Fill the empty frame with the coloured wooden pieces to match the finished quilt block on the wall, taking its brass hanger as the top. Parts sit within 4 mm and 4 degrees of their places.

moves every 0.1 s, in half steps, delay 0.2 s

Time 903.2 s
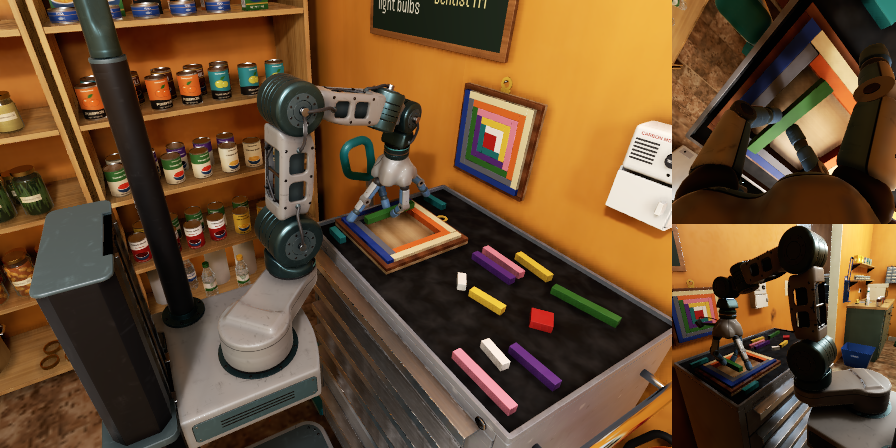C532 R533637486497599513547513413015t500483657i615500645m500517657r381500643e480553436

R496506498
R495502496
R496500498
R499502498
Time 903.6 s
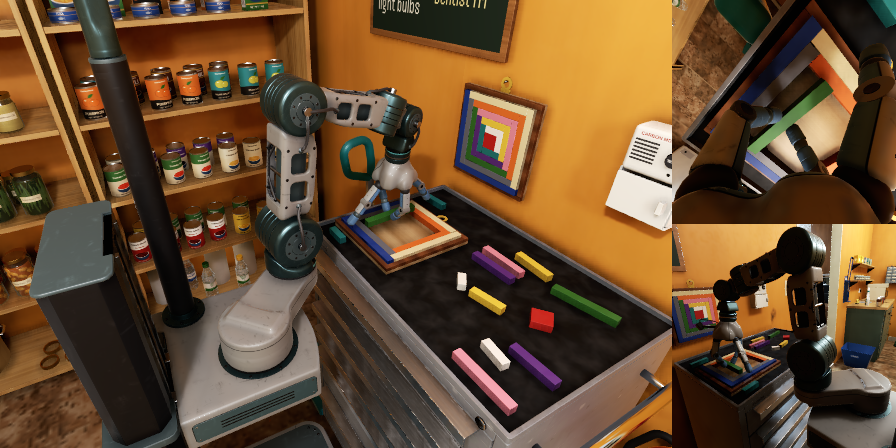C532 R533639486497599513547513413015t500483657i615500645m500517657r381500643e479553436

R500512500498500504500
R503520501497500507500
R503520501
R503514501499500503500
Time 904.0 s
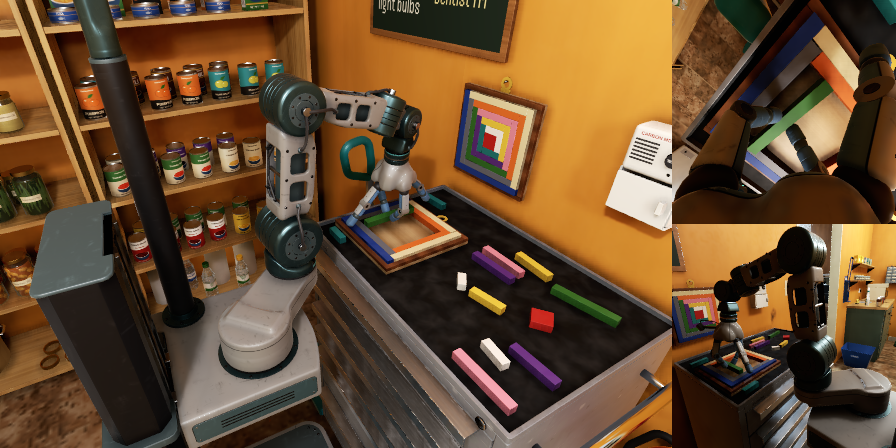C532 R532640485495599512547513413015t500483657i615500645m500517657r381500643e481553437

R500504500498500501500
hold
R500500500
hold
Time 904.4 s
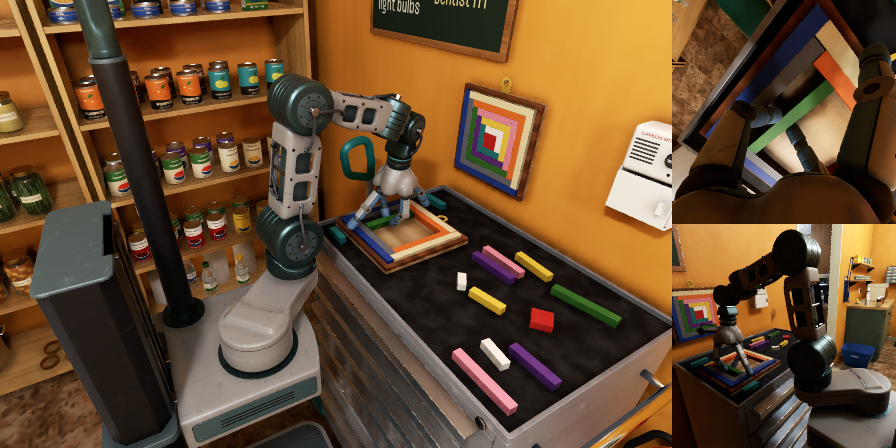C532 R533643486493599511547513413015t500483657i615500645m500517657r381500643e483554438

Rt500501500
R500498500m500499500
R500494500t500499500m500501500
R500488500t500497500m500503500
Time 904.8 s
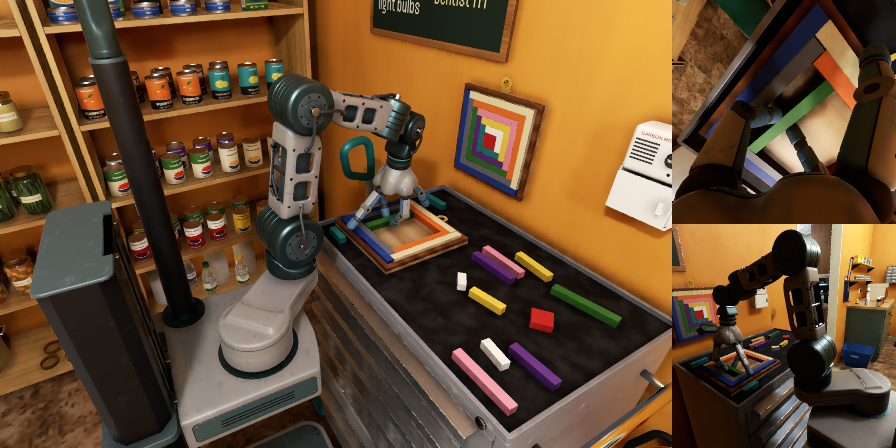C532 R533643486493599511547513413015t500483657i615500645m500517657r381500643e483554438

R500486500t500495500m500505500
R498490504i502500499r499500499
R494496509t500497500i505500496r497500497
R489500519t500498500i506500495m500502500r496500496
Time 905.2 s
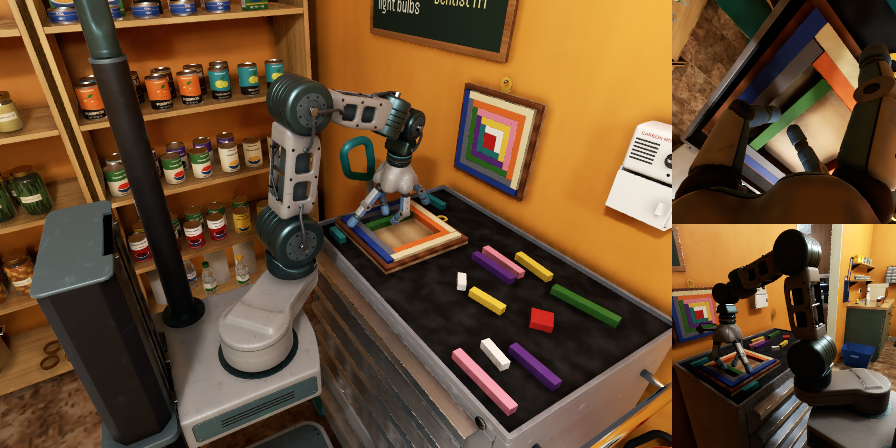C532 R533641486493599511547513413023t500479657i615500645m500521657r381500643e482554438

R484500527i506500495r496500496
R484500530i504500497
R484502527502498499500
R491502515i501500499
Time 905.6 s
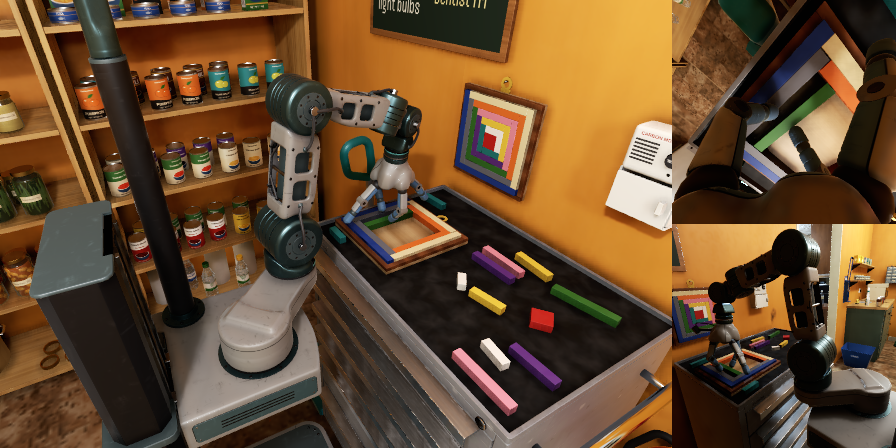C532 R530640490493599511547513413028t500477657i621500640m500524658r378500639e482554440

R498500504500500500500
hold
hold
R501498497
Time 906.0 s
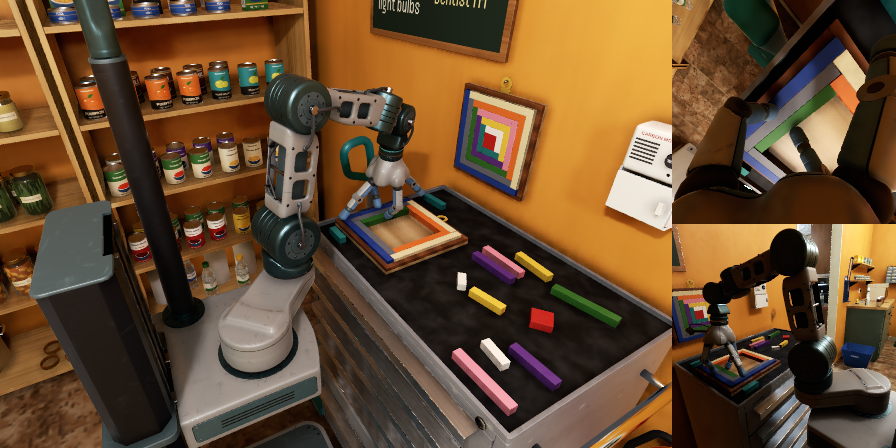C532 R529641493494599511547513413029t500477657i623500639m500525658r377500638e482554440

R504496492m500498499
R510486486500496500500
R518476481500490500500i501500500m500499500e502500496
R546476460499476498500
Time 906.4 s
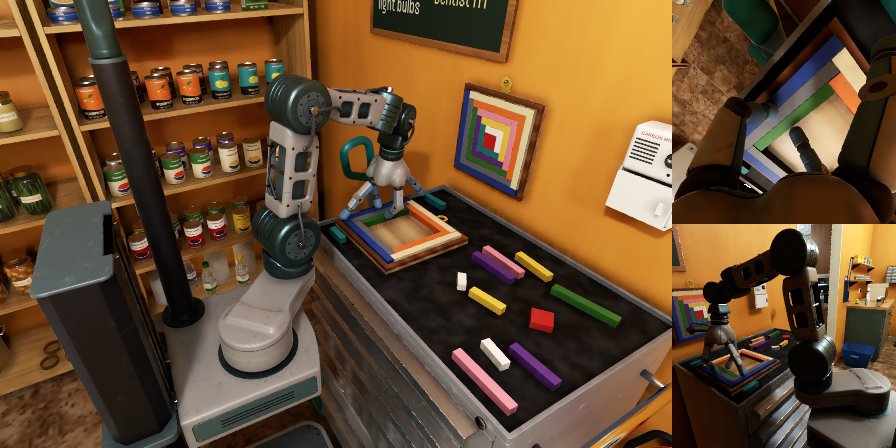C532 R529640492494599511548513413028t500477657i623500639m500524657r377500638e482554440

R572484438497462499500r499500500
R591492420497452499500
R595498416498448497500
R592500415498448497500
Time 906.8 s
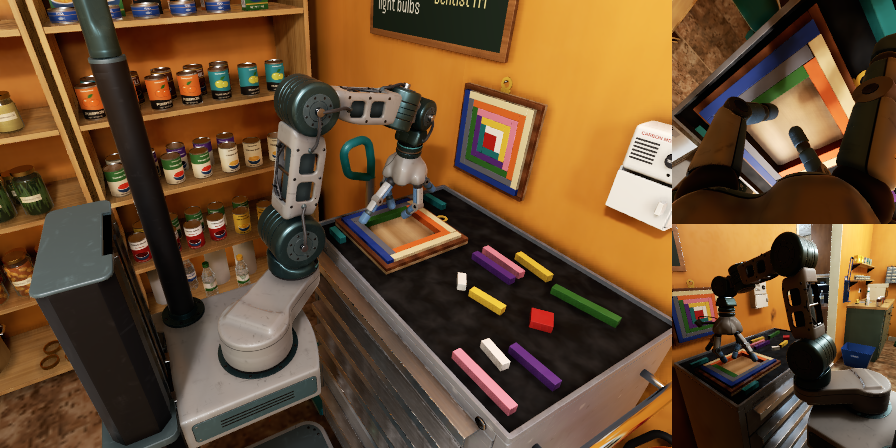C532 R543635479492599508569512428028t500477657i624500638m500523657r376500638e489554437

R592500415498448497500
R596500413497448495500
R594500414497446495500
R594500417499446496500
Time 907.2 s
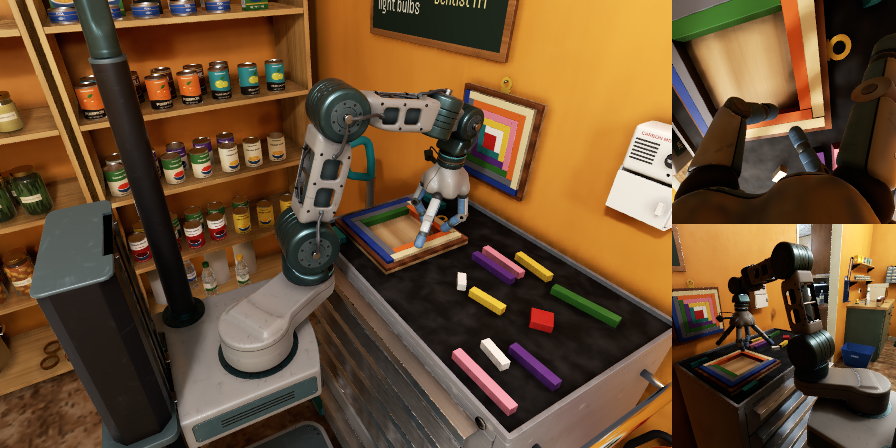C532 R563635461492600504591509459028t500477657i624500638m500523658r376500638e503556432

R595500416499448496500
R594500414498448494500
R592500415498448494500
R592500415499446496500
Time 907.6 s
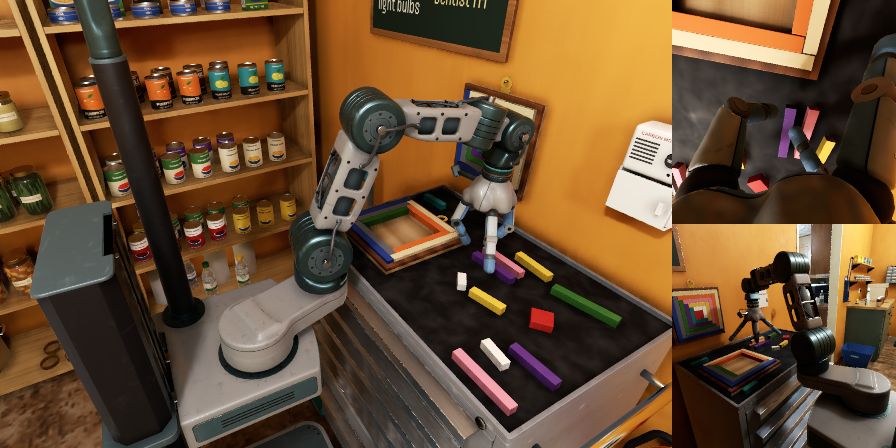C532 R583635442494600501600506497028t500477657i624500638m500523658r376500638e518559425

R595500416501446494500
R595500416501448494500
R592502415501448494500
R589512417501452494500
